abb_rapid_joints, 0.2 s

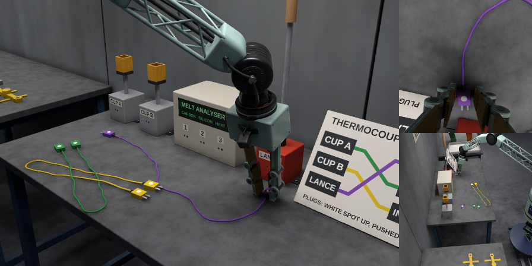R joints 79 64 60 15 46 -56, 291 -1049 29, 22 -14 -96, 54 84 0, 35. Torso joints 167. Base. Camera -662 -993 585, 91 11 -39, 11 -99 0
MoveAbsJ [79.4,64.3,60.3,15.3,45.7,-56.4], vmax, fine, tool0;
g_MoveTo 34.9;
Set_torso [167.1];
Set_base [0.0,0.0,0.0];

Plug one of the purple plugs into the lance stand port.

MoveAbsJ [79.2,64.6,59.7,15.2,45.8,-56.1], vmax, fine, tool0;
Set_base [0.0,0.1,0.0];
